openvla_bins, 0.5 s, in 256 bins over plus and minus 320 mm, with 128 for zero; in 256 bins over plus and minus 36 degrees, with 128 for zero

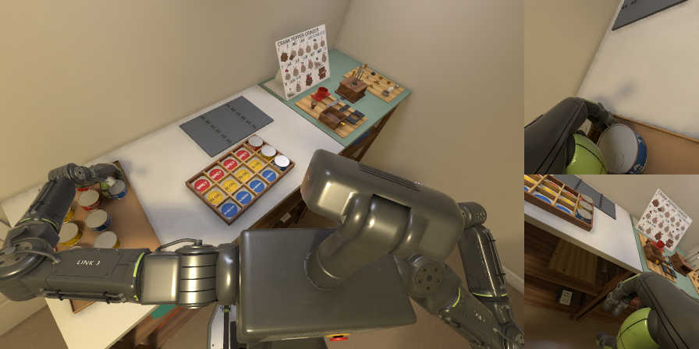R 449 130 854, -17 53 83, -43 -80 42, 28, tips 15 25 124, 24 68 125, 6 69 125, -10 40 66, -22 39 59. L -538 44 901, -12 60 79, -7 79 -61, 60, tips 15 -8 124, 24 -83 126, 6 -82 125, -10 -40 63, -21 -39 57. Base. Camera 851, 12 -59 -80

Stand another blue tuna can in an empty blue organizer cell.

128 128 128 128 128 128 76 128 128 128 128 128 128 128 128 128 128 128 128 128 128 128 145 115 117 127 127 127 118 128 128 128 128 129 128 128 129 128 128 128 126 128 128 127 128 128 128
